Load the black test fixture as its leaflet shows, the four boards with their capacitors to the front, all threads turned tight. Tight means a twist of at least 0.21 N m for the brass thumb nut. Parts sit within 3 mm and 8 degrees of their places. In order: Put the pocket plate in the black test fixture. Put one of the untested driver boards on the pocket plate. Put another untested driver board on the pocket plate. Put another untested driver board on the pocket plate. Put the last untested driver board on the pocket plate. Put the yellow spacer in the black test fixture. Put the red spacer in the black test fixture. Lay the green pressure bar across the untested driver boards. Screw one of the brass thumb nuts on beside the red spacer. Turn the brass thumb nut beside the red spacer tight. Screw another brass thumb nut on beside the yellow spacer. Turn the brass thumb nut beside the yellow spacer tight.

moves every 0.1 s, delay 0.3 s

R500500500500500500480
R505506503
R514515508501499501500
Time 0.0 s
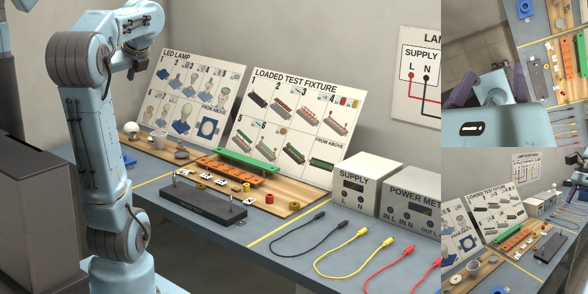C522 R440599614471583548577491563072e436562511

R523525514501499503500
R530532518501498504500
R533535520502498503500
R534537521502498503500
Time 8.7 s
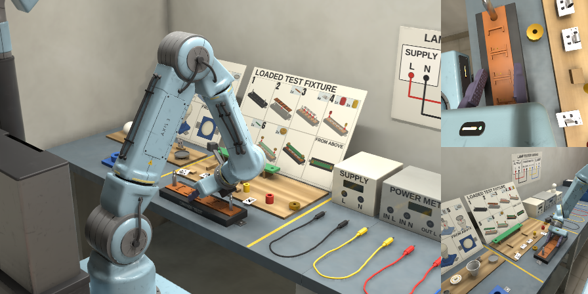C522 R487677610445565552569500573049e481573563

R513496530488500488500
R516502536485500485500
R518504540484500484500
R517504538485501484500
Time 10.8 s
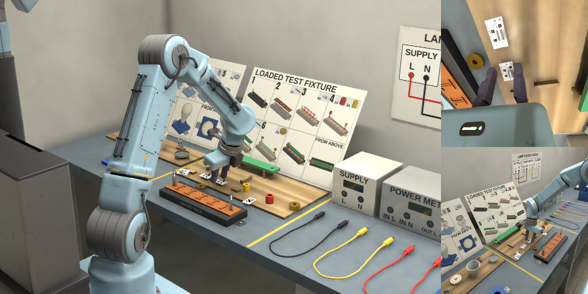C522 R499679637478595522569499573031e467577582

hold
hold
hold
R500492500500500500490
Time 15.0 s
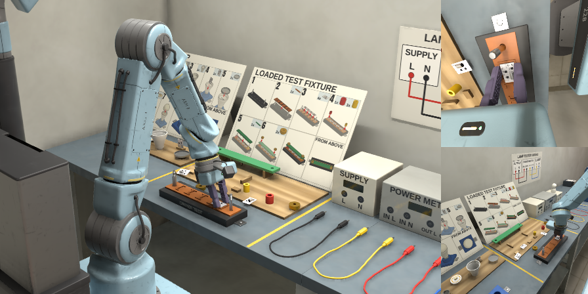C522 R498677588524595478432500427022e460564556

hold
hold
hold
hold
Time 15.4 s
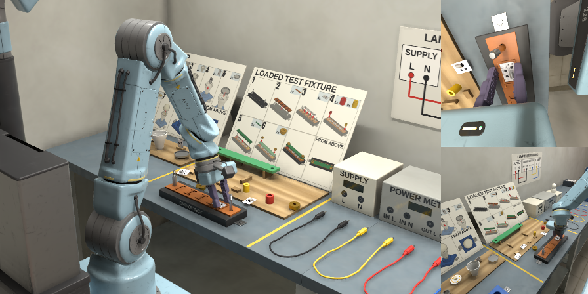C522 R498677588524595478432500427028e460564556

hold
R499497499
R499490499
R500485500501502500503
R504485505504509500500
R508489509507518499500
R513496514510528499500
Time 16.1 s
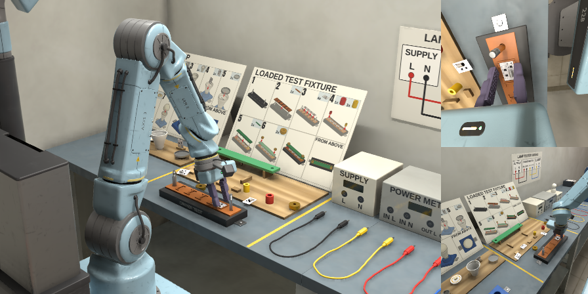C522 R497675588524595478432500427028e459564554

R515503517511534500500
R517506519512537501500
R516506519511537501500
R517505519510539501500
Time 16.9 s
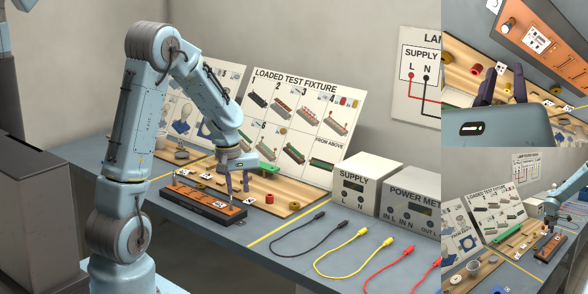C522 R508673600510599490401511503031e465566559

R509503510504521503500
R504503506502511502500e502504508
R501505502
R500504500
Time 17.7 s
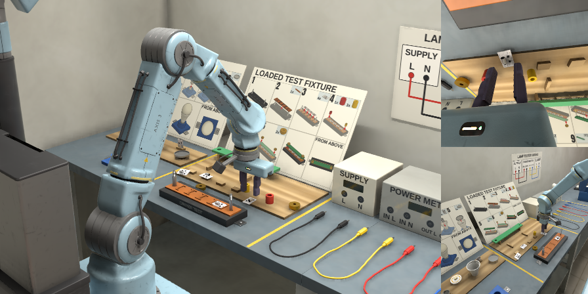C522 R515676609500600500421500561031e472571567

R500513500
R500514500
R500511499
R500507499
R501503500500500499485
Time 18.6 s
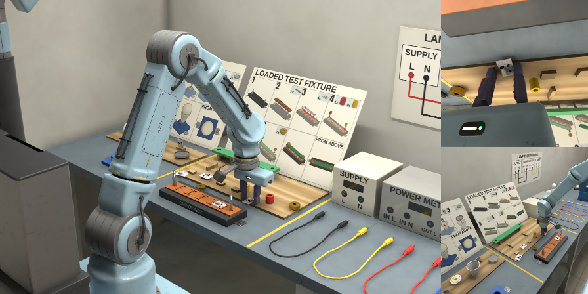C522 R515682609501600500421500561030e474573570

hold
R500492500500500500490
R499484500500502500500
R492481500500511500500
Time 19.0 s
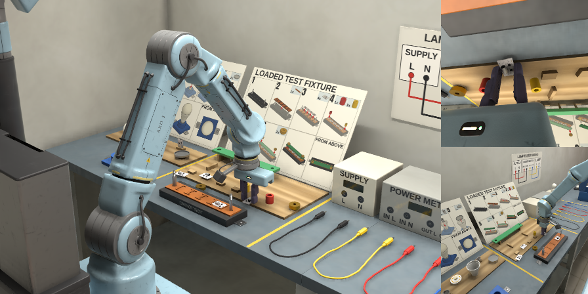C522 R516682608501600500421501561022e474573570

R485484501500522500500
R478489501500533500500
R473493501500541500500
R471496501500543501500
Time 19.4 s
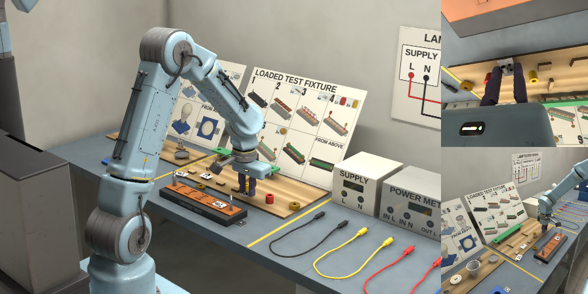C522 R513676608501600500428501570022e471571567

R471496501500543501500
R472496501500543500500
R472496501500542500500
R473497501500542501500
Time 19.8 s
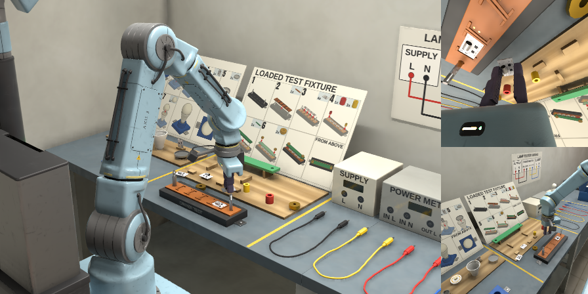C522 R502673609501600500482500598022e461568565

R474498501500541501500
R478502500500534500500
R485507500500523500500
R492509500500513500500
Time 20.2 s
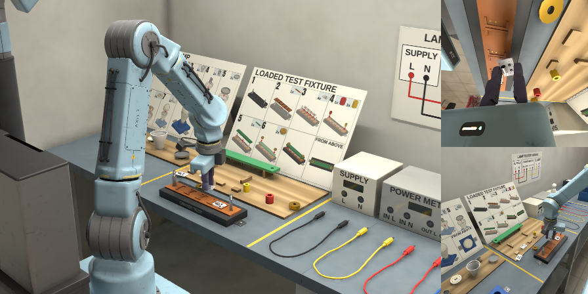C522 R490671609501600500544500590022e453566562

R497507500
R500504500
R500502500
R500501500
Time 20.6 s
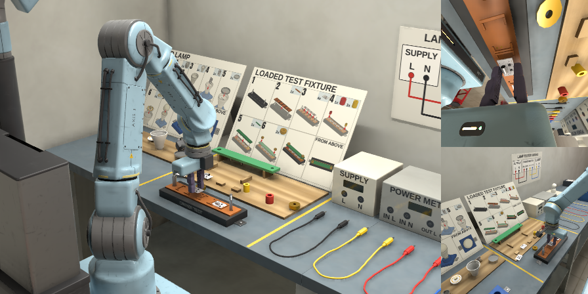C522 R484674609501600500569500573022e449565562

hold
hold
hold
R500502500
R500504500
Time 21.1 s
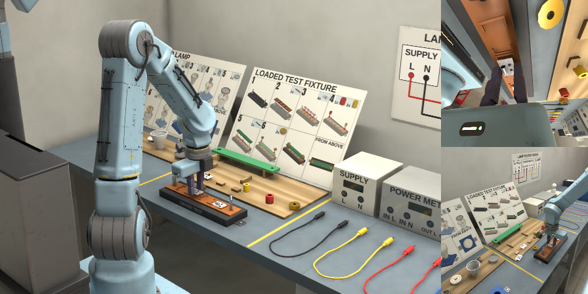C522 R484675609501600500569500572022e450566563

R500504500
R500503500
R500503500
R500503500
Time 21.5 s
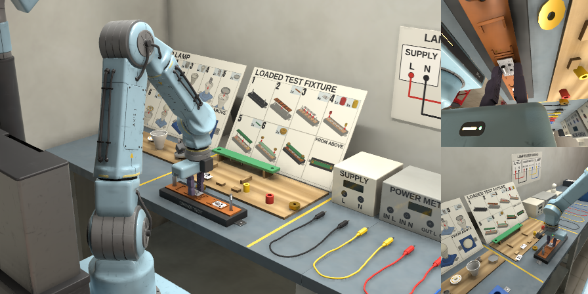C522 R484676609501600500569499573022e450566564

R500502500
hold
hold
R500500500500500500510
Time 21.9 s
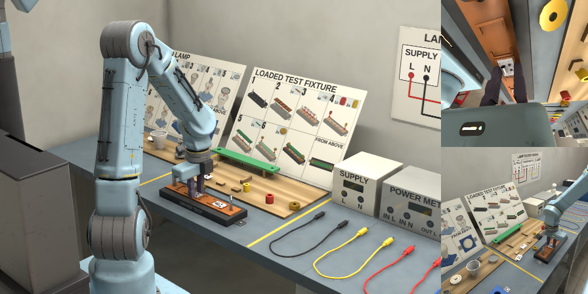C522 R484677609501600500569500573022e450566565

R500500500500500500506
hold
hold
hold
hold
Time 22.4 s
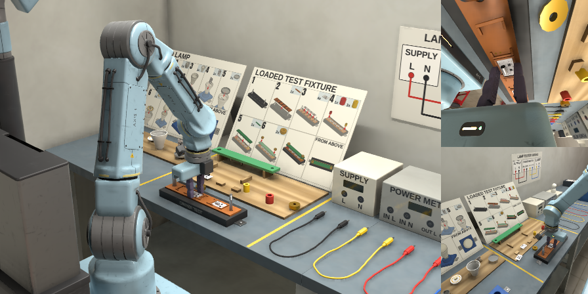C522 R484677609501600500569500573026e450566565

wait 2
R501499500
R501497501
R501491501
R500483501
R499472502
R498464506501499499500
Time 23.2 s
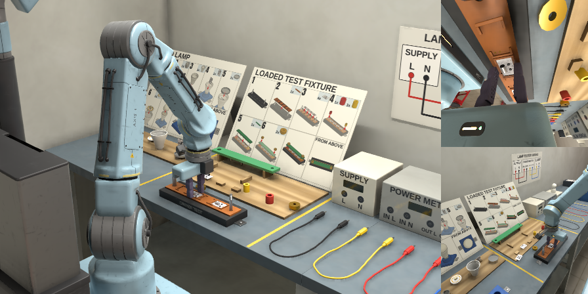C522 R484677609501600500569500573028e450566565

R494465519503498497500
R490471534505496495503
R486489545507495493500
R484504551508494492500
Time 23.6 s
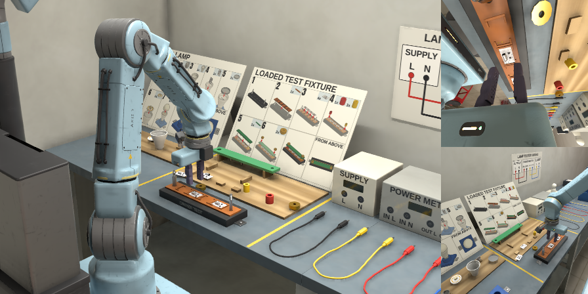C522 R484666610501600500568499573028e448564557

R484513552508494492500
R485516550508494491500
R485518550507494491500
R485520548507494492500
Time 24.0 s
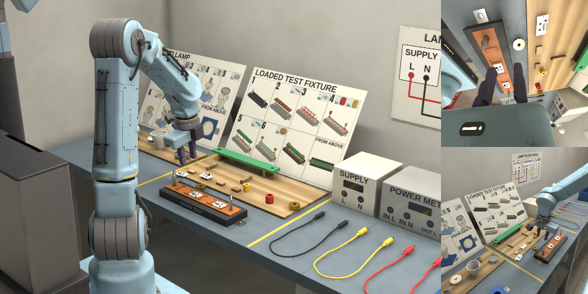C522 R478659628511599511562485577031e445565561

R490523533505496494500
R495523517503498497500
R499517507
R501509502
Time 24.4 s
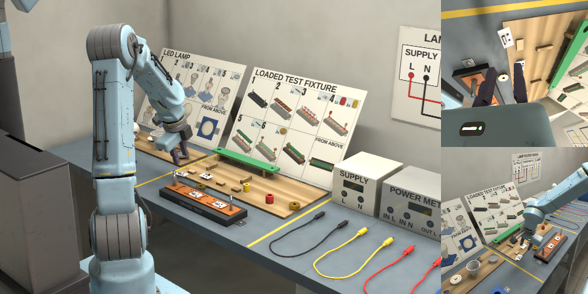C522 R471667650521595522553470579031e439571576

R501504500
R501503500
hold
hold
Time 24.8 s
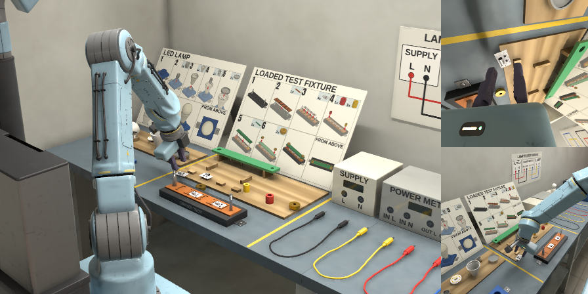C522 R470674654523594525551466579031e437575582

hold
R500500500496500503500
R500500501492499508500
R501501501488499512500
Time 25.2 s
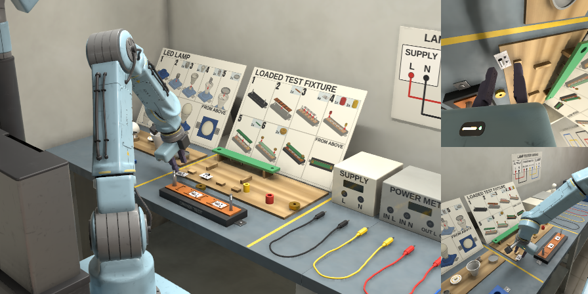C522 R470674654523594525551466579031e437575583

R501501501486499513500
R500501501488499512500
R500501501491499509500
R500502500495499504500
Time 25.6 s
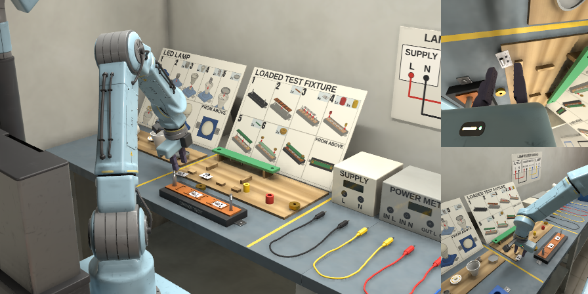C522 R470674655514598514553481583031e442576585

R501504500498500501500
R500504499
R500503500
hold
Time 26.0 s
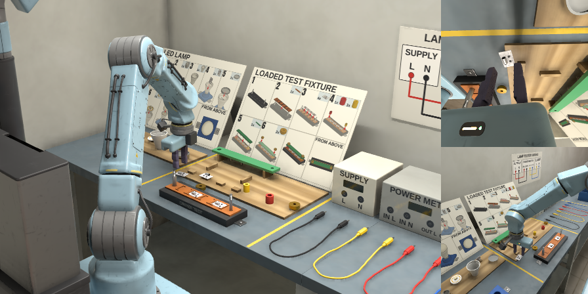C522 R470675655501600500553499585031e448580590

hold
hold
R500506500
R500512500
R500514500
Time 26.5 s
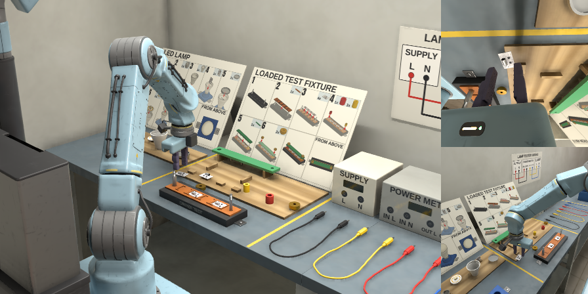C522 R471676655501600500553500585031e448580591

R499512500
R499507499
R499503499500500500485
hold
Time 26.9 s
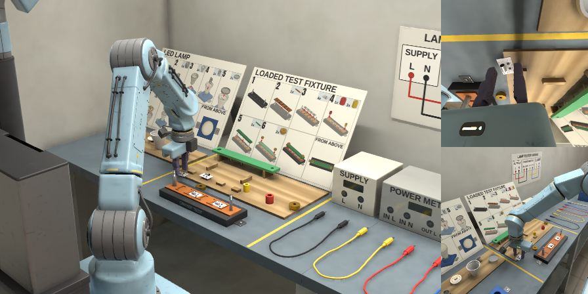C522 R471681655501600500553499585031e448582593

R499501499
hold
hold
hold
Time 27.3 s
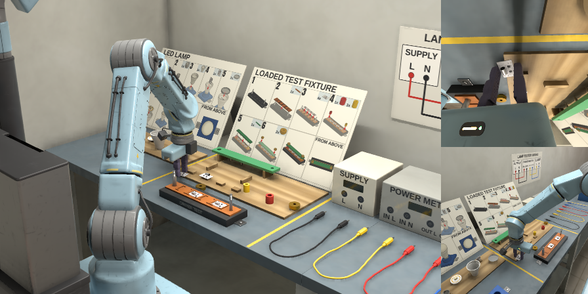C522 R470682655501600500553499585023e448582593

R500492500
R500482499500500500490
R501474495
R502470489500502500500
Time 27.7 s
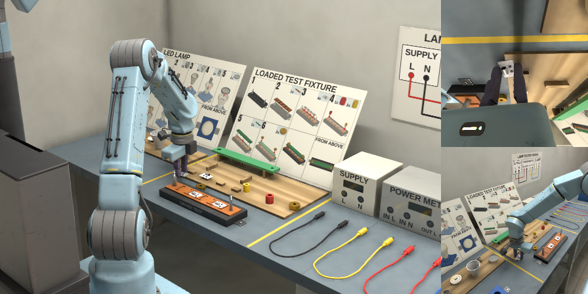C522 R470682654501600500553500585022e448582593

R503470475500504500500
R505474462500506500500
R506477457500507500500
R506479456499507500500
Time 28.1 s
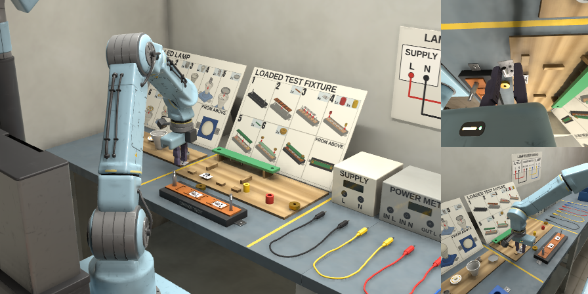C522 R471670651501600500555499584022e447578587

R505485454499506500500
R506495454500507500500
R505514462500506500500
R503530475499504500500
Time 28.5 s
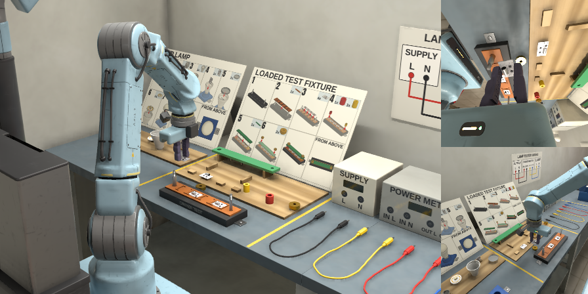C522 R473661632501600500562499578022e447568570

R502533487
R501527494500501500500
R500516499
R500508500
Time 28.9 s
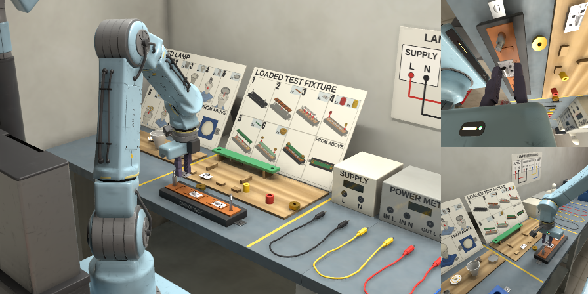C522 R475668618501600500568500573022e448565561

R500504500
R500502501
hold
hold
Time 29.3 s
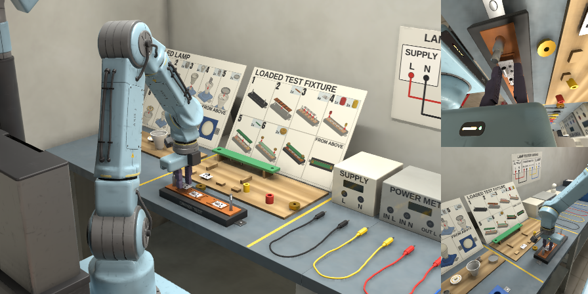C522 R475674617501600500568499573022e448566565

hold
R500502499
R500504499
R500505500
R500504500
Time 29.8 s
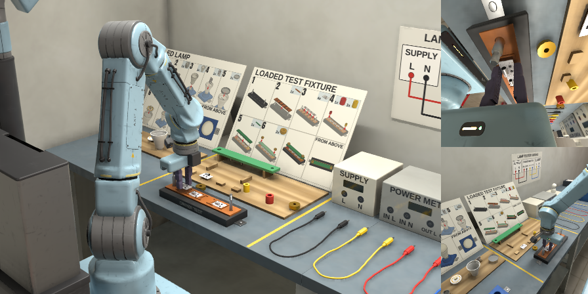C522 R475675617501600500568499573022e449567566

R500503500
R500502500
hold
R500501500
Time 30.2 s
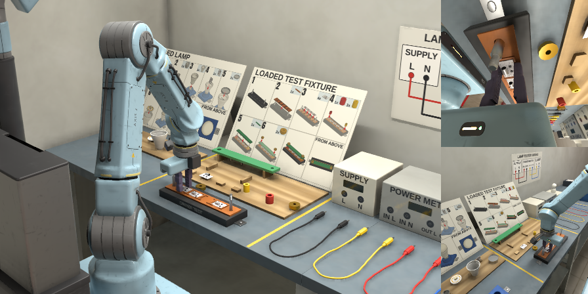C522 R475677617501600500568499573022e449567567

hold
hold
R500500500500500500510
R500500500500500500506
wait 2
